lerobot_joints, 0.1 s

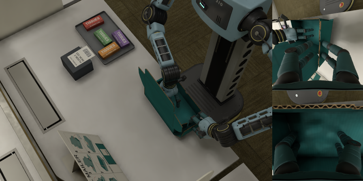R joints 42 -2 -75 76 -140 91 164, 377 82 765, 0 0 -100, 5 100 0, 102, tips 18 -60 131, 19 59 131, -19 59 132, -19 -60 131. L joints 31 80 -52 100 122 -66 -91, 394 295 882, -3 -66 -75, 4 75 -66, 22, tips 19 19 131, 19 -19 131, -19 -19 131, -19 19 131. Torso joints 710. Base. Camera 948 687 2316, -27 -41 -87, -82 57 -2
{"right_j1.pos": 42.3, "right_j2.pos": -1.8, "right_j3.pos": -74.6, "right_j4.pos": 76.0, "right_j5.pos": -139.8, "right_j6.pos": 90.7, "right_j7.pos": 163.6, "right_grip.pos": 92, "right_thumb_x.pos": 18.2, "right_thumb_y.pos": -59.7, "right_thumb_z.pos": 131.3, "right_index_x.pos": 18.6, "right_index_y.pos": 58.9, "right_index_z.pos": 131.5, "right_middle_x.pos": -18.6, "right_middle_y.pos": 59.0, "right_middle_z.pos": 131.5, "right_ring_x.pos": -18.6, "right_ring_y.pos": -59.8, "right_ring_z.pos": 130.7, "left_j1.pos": 31.1, "left_j2.pos": 80.3, "left_j3.pos": -51.9, "left_j4.pos": 99.6, "left_j5.pos": 121.9, "left_j6.pos": -66.1, "left_j7.pos": -91.2, "left_grip.pos": 20, "left_thumb_x.pos": 18.7, "left_thumb_y.pos": 19.2, "left_thumb_z.pos": 131.5, "left_index_x.pos": 18.6, "left_index_y.pos": -19.2, "left_index_z.pos": 131.4, "left_middle_x.pos": -18.6, "left_middle_y.pos": -19.0, "left_middle_z.pos": 131.0, "left_ring_x.pos": -18.6, "left_ring_y.pos": 19.3, "left_ring_z.pos": 131.0, "t1.pos": 710.5, "forward.pos": 0.0, "left.pos": 0.0, "turn_left.pos": 0.0}

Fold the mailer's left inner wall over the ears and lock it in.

{"right_j1.pos": 41.8, "right_j2.pos": -2.0, "right_j3.pos": -75.2, "right_j4.pos": 74.5, "right_j5.pos": -140.3, "right_j6.pos": 89.4, "right_j7.pos": 163.2, "right_grip.pos": 92, "right_thumb_x.pos": 18.4, "right_thumb_y.pos": -59.6, "right_thumb_z.pos": 131.6, "right_index_x.pos": 18.6, "right_index_y.pos": 59.0, "right_index_z.pos": 131.8, "right_middle_x.pos": -18.6, "right_middle_y.pos": 58.7, "right_middle_z.pos": 132.0, "right_ring_x.pos": -18.6, "right_ring_y.pos": -58.6, "right_ring_z.pos": 131.1, "left_j1.pos": 31.7, "left_j2.pos": 80.1, "left_j3.pos": -51.3, "left_j4.pos": 102.7, "left_j5.pos": 121.2, "left_j6.pos": -65.5, "left_j7.pos": -87.8, "left_grip.pos": 19, "left_thumb_x.pos": 18.7, "left_thumb_y.pos": 18.1, "left_thumb_z.pos": 131.3, "left_index_x.pos": 18.6, "left_index_y.pos": -19.2, "left_index_z.pos": 131.4, "left_middle_x.pos": -18.6, "left_middle_y.pos": -18.5, "left_middle_z.pos": 131.3, "left_ring_x.pos": -18.6, "left_ring_y.pos": 19.0, "left_ring_z.pos": 131.1, "t1.pos": 709.4, "forward.pos": 0.0, "left.pos": 0.0, "turn_left.pos": 0.0}
